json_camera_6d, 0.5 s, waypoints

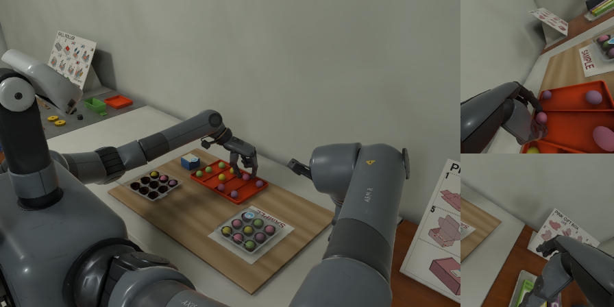R 234 155 756, 0 87 49, 81 -28 52, 96, tips 17 -13 122, 29 106 123, 6 107 125, -18 107 121. L 53 69 1337, 13 88 45, -98 5 19, 14, tips 17 -25 124, 25 -67 125, 6 -44 75, -13 -40 66. Camera 750, -1 -87 -49
{"right": {"position": [0.234, 0.155, 0.756], "rotation": [-0.588, -0.395, 0.706, 0.809, -0.282, 0.516], "gripper": 0.096, "thumb": [0.017, -0.013, 0.122], "index": [0.029, 0.106, 0.123], "middle": [0.006, 0.107, 0.125], "ring": [-0.018, 0.107, 0.121]}, "left": {"position": [0.053, 0.069, 1.337], "rotation": [-0.141, 0.463, -0.875, -0.981, 0.055, 0.187], "gripper": 0.014, "thumb": [0.017, -0.025, 0.124], "index": [0.025, -0.067, 0.125], "middle": [0.006, -0.044, 0.075], "ring": [-0.013, -0.040, 0.066]}}

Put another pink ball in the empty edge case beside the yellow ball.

{"right": {"position": [0.234, 0.155, 0.756], "rotation": [-0.588, -0.395, 0.706, 0.809, -0.282, 0.516], "gripper": 0.096, "thumb": [0.017, -0.013, 0.122], "index": [0.029, 0.106, 0.124], "middle": [0.006, 0.107, 0.125], "ring": [-0.018, 0.107, 0.121]}, "left": {"position": [0.053, 0.069, 1.337], "rotation": [-0.141, 0.463, -0.875, -0.981, 0.055, 0.187], "gripper": 0.000, "thumb": [0.017, -0.031, 0.124], "index": [0.024, -0.060, 0.125], "middle": [0.006, -0.044, 0.073], "ring": [-0.013, -0.040, 0.065]}}
